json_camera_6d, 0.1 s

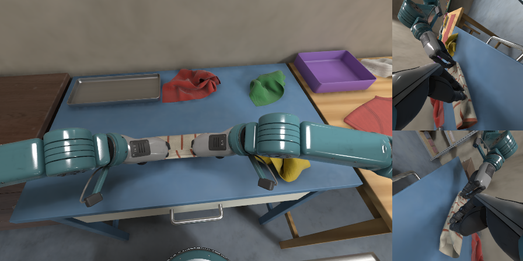R 25 55 500, -5 19 98, -100 -7 -4, 0, tips 15 37 124, 22 48 125, 4 49 125. L -102 65 494, -2 19 98, -97 22 -6, 0, tips 14 -37 126, 19 -50 125, 5 -48 126. Base. Head -6 54. Camera 1261, 0 -58 -81
{"right": {"position": [0.025, 0.055, 0.500], "rotation": [-0.058, 0.979, -0.193, -0.997, -0.067, -0.043], "gripper": 0.000, "thumb": [0.015, 0.037, 0.124], "index": [0.022, 0.048, 0.125], "middle": [0.004, 0.049, 0.125]}, "left": {"position": [-0.102, 0.065, 0.494], "rotation": [0.224, 0.958, -0.180, -0.974, 0.216, -0.061], "gripper": 0.000, "thumb": [0.014, -0.037, 0.126], "index": [0.019, -0.050, 0.125], "middle": [0.005, -0.048, 0.126]}, "base": [0.000, 0.000, 0.000], "head": [-0.100, 0.948]}

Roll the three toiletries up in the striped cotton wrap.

{"right": {"position": [0.026, 0.055, 0.499], "rotation": [-0.057, 0.979, -0.193, -0.997, -0.067, -0.043], "gripper": 0.000, "thumb": [0.016, 0.044, 0.121], "index": [0.021, 0.048, 0.124], "middle": [0.004, 0.052, 0.124]}, "left": {"position": [-0.104, 0.065, 0.493], "rotation": [0.224, 0.958, -0.180, -0.974, 0.216, -0.062], "gripper": 0.000, "thumb": [0.016, -0.047, 0.122], "index": [0.021, -0.047, 0.124], "middle": [0.004, -0.050, 0.124]}, "base": [0.000, 0.000, 0.000], "head": [-0.100, 0.948]}
